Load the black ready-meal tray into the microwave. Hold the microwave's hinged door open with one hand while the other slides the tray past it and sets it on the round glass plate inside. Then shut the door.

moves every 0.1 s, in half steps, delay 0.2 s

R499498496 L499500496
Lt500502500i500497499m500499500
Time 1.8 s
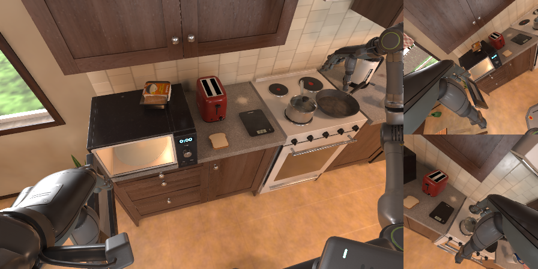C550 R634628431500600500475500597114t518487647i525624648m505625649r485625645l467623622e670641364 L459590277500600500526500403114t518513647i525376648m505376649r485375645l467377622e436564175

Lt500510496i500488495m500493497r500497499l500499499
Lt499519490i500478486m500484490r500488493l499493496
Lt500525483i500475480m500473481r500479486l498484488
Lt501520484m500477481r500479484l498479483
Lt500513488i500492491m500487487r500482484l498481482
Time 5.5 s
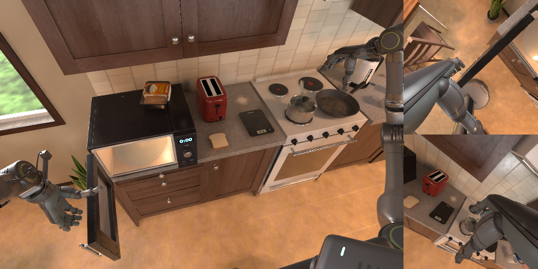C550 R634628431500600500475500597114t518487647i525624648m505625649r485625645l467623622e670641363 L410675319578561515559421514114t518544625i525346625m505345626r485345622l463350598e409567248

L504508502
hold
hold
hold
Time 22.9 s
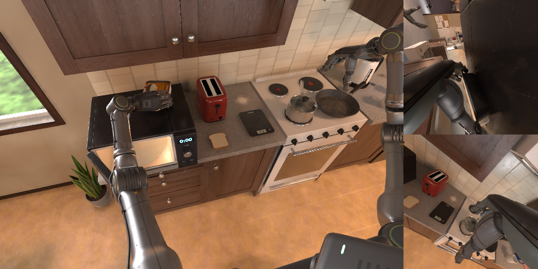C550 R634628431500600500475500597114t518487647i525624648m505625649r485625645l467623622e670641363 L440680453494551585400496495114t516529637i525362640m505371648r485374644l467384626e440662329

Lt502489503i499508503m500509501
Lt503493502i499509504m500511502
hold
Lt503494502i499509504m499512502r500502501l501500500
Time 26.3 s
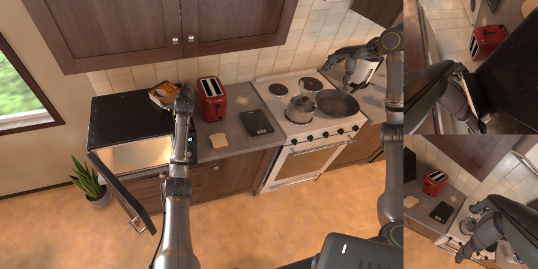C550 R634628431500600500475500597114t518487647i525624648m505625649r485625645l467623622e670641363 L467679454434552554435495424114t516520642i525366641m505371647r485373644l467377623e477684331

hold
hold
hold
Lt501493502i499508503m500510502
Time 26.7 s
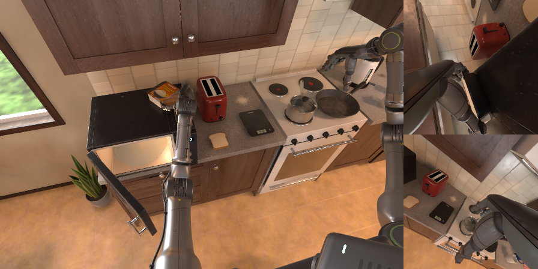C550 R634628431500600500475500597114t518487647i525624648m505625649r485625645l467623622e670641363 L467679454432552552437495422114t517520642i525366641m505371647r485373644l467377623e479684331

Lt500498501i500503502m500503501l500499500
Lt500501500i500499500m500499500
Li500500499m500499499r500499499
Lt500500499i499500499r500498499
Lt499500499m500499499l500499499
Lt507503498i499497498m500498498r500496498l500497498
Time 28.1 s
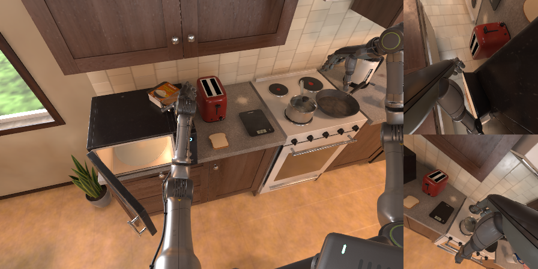C550 R634628431500600500475500597114t518487647i525624648m505625649r485625645l467623622e670641363 L467679453433552552437496422114t516541627i525346626m505351630r485351628l465357606e479684331

Lt502500500
Li500502502
Lt502500500i500502502
hold
Lt502500500
hold
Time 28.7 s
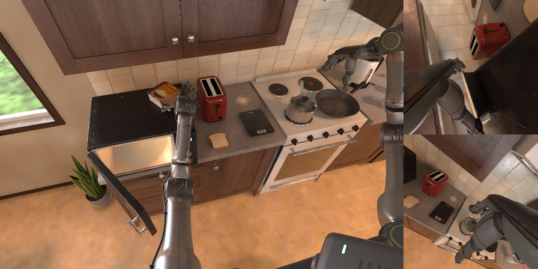C550 R634628431500600500475500597114t518487647i525624648m505625649r485625645l467623622e670641363 L467679454433552552437496422114t518540628i525348628m505348629r485347625l465355604e479684331

hold
L496494498499502496500
L493488500497502492500
L485484506495504489500
L479482513492504489500t500500499
L469486522t499500500
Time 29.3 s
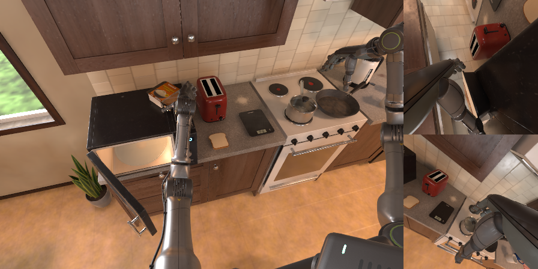C550 R634628431500600500475500597114t518487647i525624648m505625649r485625645l467623622e670641363 L467679454434554552437496423114t519540628i525349628m505348629r485347625l465355604e478684332

L464492529
L462500533
L465506530
L472510523
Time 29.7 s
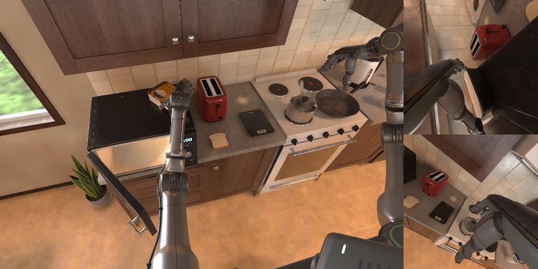C550 R634628431500600500475500597114t518487647i525624648m505625649r485625645l467623622e670641363 L463678457437558551435496424114t518540628i525349628m505348629r485347625l465355604e474677335

L482514513
L489510505
hold
hold
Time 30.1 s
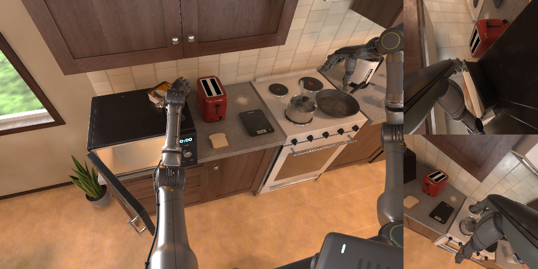C550 R634628431500600500475500597114t518487647i525624648m505625649r485625645l467623622e670641363 L459679462437559551435496424114t518540628i525349628m505348629r485347625l465355604e472672336

hold
hold
Lt501500500i500502502m500501502r500503502l501503504
Li500505505m500505505r500506505l502506506
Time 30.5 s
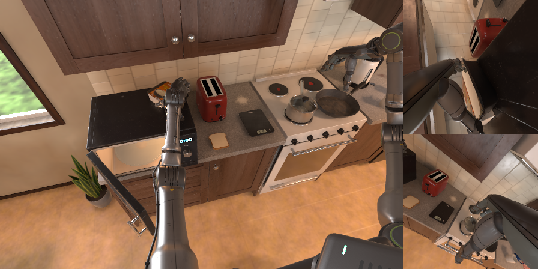C550 R634628431500600500475500597114t518487647i525624648m505625649r485625645l467623622e670641363 L458680462437559551435496424114t517541627i525349628m505348629r485347625l465355604e472671337

Ll501506506
Li500505505m500506505r500505504l501504504
L499498496502500499500i500506504m500505504r500505504l500503503
Li500506504m500505504r500504504l500504504
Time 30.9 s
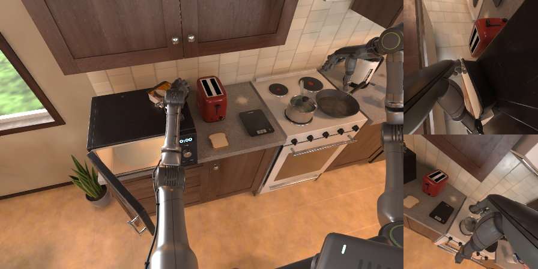C550 R634628431500600500474500597114t518487647i525624648m505625649r485625645l467623622e670641363 L458680462437559551435496424114t517541627i525353633m505353633r485353629l466361610e472671337

Li500506504m500505504r500504504l500505504
Lm500505504r500505504l500505504
Li500499500m500505504r500506504l500505504
Lm500505504r500505504l500505503
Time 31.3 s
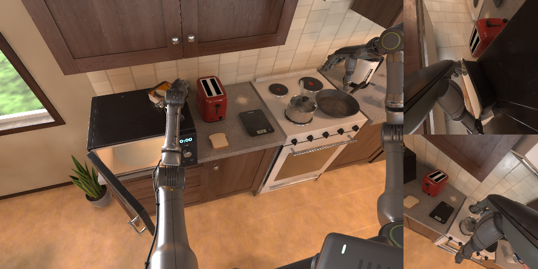C550 R634628431500600500475500597114t518487647i525624648m505625649r485625645l467623622e670641363 L458680463437559551435497424114t517541627i525359637m505359639r485358634l466367615e472671337

Lm500505503r500505503l500505503
Lm500506503r500505503l500505503
Lm500505503r500505503l500505504
Lm500505503r500504503
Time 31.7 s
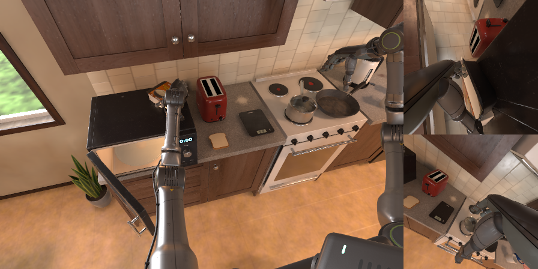C550 R634628431500600500475500597114t518487647i525624648m505625649r485625645l467623622e670641363 L458680462437559551435497424114t517541627i524357636m505365643r485365639l466373619e472671336

Lm500504503r500504503l500503502
Lt501497503i501504502m500501500r499500500l500495496
Lt501490507i500508504m500502499r500499499
Lt501484511i500512505m500505500
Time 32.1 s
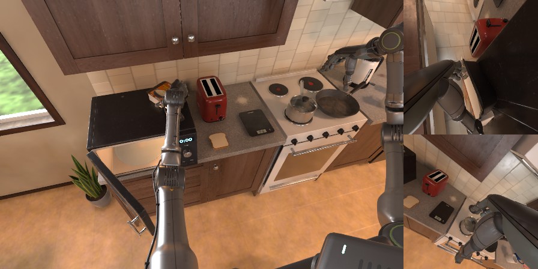C550 R634628431500600500475500597114t518487647i525624648m505625649r485625645l467623622e670641363 L458680463437559551435497424114t517541627i524357636m505369647r485370643l466378623e472671336

Lt502483510m500507501
Lt502482508i500512505m500509502r500501500l500500501
Lt501486506i501511505m500510503r500504503l500504503
Lt500486507i501511506m500511504r500507503l500507505
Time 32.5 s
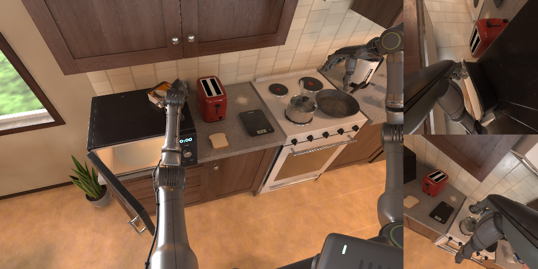C550 R634628431500600500475500597114t518487647i525624648m505625649r485625645l467623622e670641363 L458680463437559551435497424114t518526638i524368641m505373646r485369641l466371618e472671337

Lt500486506i501512506m500512503r500507503
hold
Lt502486504m500511501
Li500514505
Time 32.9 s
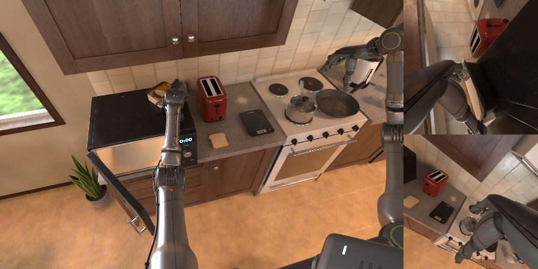C550 R634628431500600500475500597114t518487647i525624648m505625649r485625645l467623622e670641363 L458679462437559551435497424114t516524641i524367643m505374649r485376644l466377623e472671337

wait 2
L496500495
L496496495t503488503m499512501
L496492495
L496488495
L496484495
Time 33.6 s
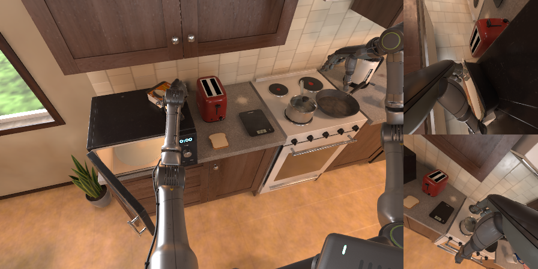C550 R634628431500600500475500597114t518487647i525624648m505625649r485625645l467623622e670641363 L458679462437559551435496424114t517523642i524366642m505374648r485377645l466378623e472670337

L499480496t500488503i501516505
L499476496
L501472494t495488503
L501470494
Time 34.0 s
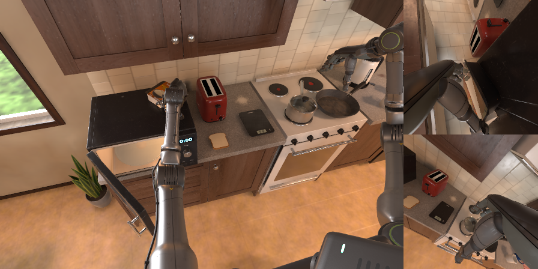C550 R634629431500600500475500597114t518487647i525624648m505625649r485625645l467623622e670641363 L458678463437559551435496424114t521523642i524367643m505374648r485377645l466378623e471670337

L501468494t493488503
hold
hold
hold
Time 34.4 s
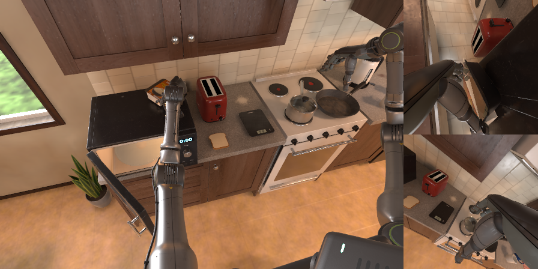C550 R634628431500600500475500597114t518487647i525624648m505625649r485625645l467623622e670640363 L458675463437559551435497424114t520523642i524369643m505374648r485377645l466378623e471669337

hold
hold
Rt521510502i501508497m500504500r500501500
Rt557546496i503524488m500520497r499510497l499502499 Lt494488503i501513505m500512502
Rt570581475i505538476m500537489r497526489l495507495
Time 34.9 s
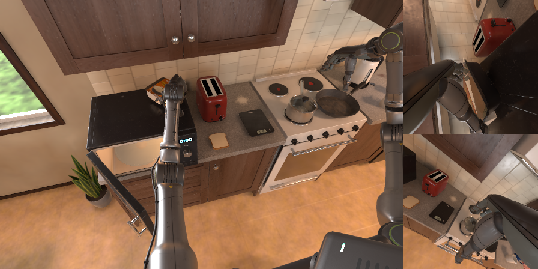C550 R634628431500600500475500597114t518487647i525624648m505625649r485625645l467623622e670641363 L458673463437559551435497424114t519524642i525369643m505374648r485377645l466378623e471668338

Rt544603451i505536472m500546477r496532484l490516488
Rt494595446m501531481r496527483l489518484
Rt474559464i502509491m501516487r497521482l491517483
Rt478524487i501505494m500508493r498512489l495509490
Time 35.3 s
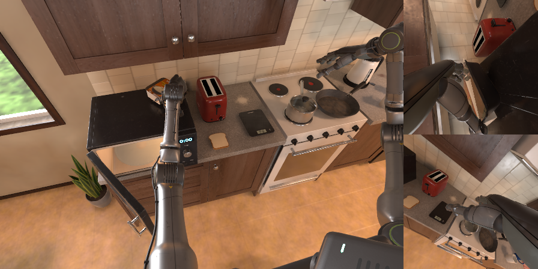C550 R634628431500600500475500597067t594582614i530663624m505669633r482655632l460633616e670641363 L458673463437559551435497424114t518524642i525368643m507374649r485377645l466378623e471668338

Rt489507498m500506494r499508492
R496496495i501504496l498503496 L500494493t496489502i500515505
R486492495501496502500t497502499r500502498l499503495 L500488490
R471486494502490503500 L499482486500496500500
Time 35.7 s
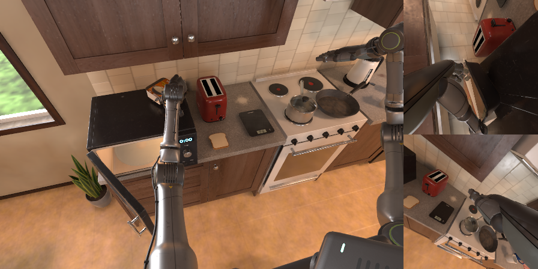C550 R634628431500600500475500597034t568622589i531667620m505682622r479671617l453644604e670641363 L458673463437559551435497424114t518524642i525368643m507374649r485377645l466378623e471668338

R447478492503480508500i500502498l500503496 L500472480500494500500
R425468488505472511500i500500499 L501466474500492500500
R401460483506464515500i500500499 L504458468501488502500
R382452477506458518500i500502498 L503454460500486500500
